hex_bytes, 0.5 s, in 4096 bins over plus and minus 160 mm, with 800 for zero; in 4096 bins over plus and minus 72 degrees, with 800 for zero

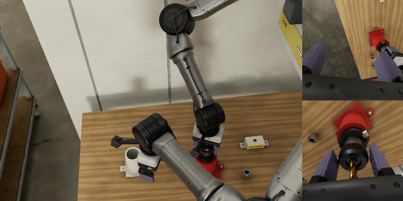R 123 1081 669, 0 100 0, -94 0 35, 60. L -55 901 508, -3 100 6, 35 -5 94, 94. Base. Camera 1262, -5 77 63, 100 7 0

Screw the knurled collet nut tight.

8008008008008007F9C88800800800800800800000800800800
